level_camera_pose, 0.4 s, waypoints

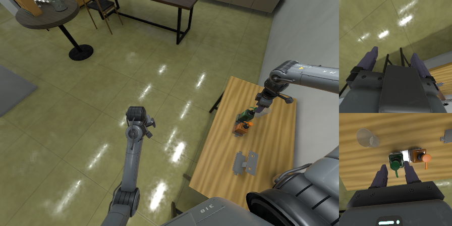R 568 639 335, 23 97 -11, -46 1 -89, 46. L -144 664 206, 0 100 0, 92 0 38, 94. Camera 1572, 0 91 42, 100 0 0
R642660334523597489454501411046 L464666302500600500592500538094

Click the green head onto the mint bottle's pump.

R639641336523597488455500411046 L464666302500600500592500539094
